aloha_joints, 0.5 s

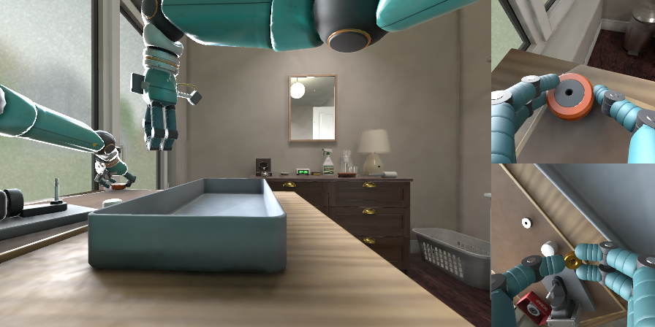R joints 140 7 -63 54 83 -89 -153, 523 248 142, 20 22 -95, -61 -73 -30, 9, tips 0 -16 129, 12 10 131, -12 10 130. L joints 108 69 -80 37 -112 34 -59, 819 596 36, 71 39 -59, 39 -91 -13, 41, tips 0 30 145, 12 -22 145, -12 -35 147. Torso joints 255. Base. Head 8 0. Camera 173 13 115, 99 14 0, 14 -99 0
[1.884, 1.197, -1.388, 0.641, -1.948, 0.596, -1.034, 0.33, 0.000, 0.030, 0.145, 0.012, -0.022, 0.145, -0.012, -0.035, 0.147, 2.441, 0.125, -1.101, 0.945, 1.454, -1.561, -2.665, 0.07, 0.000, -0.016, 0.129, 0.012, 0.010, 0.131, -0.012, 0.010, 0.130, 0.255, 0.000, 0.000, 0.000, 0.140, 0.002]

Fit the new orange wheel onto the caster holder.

[1.916, 1.415, -1.479, 1.142, -2.207, 0.703, -0.622, 0.23, 0.000, 0.026, 0.145, 0.012, -0.027, 0.146, -0.012, -0.025, 0.146, 2.439, 0.125, -1.101, 0.946, 1.454, -1.560, -2.665, 0.05, 0.000, -0.015, 0.129, 0.012, 0.009, 0.130, -0.012, 0.009, 0.130, 0.256, 0.000, 0.000, 0.000, 0.140, 0.003]
